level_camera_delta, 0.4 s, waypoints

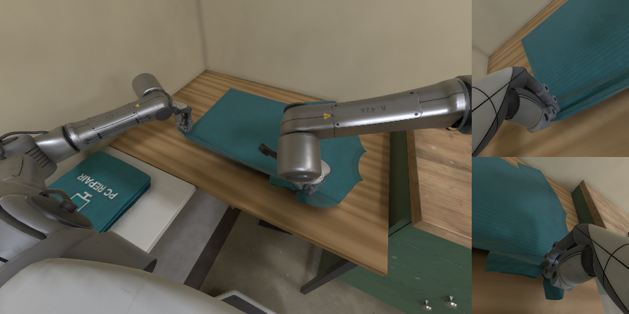R 185 490 312, -1 100 -4, 77 3 63, 0, tips 19 52 131, 27 61 136, 8 61 136, -11 53 132. L -206 540 609, -6 99 -11, -45 -13 -88, 0, tips 20 -57 128, 27 -61 135, 6 -60 135, -11 -54 131. Base. Head 26 49. Camera 594, 0 76 66, 100 0 0

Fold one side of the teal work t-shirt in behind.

R524465544496491502500t504532480i493474487m498484492r500501500 L509484515491500504500t503474484i494525488m500514493r500500500 B500500500
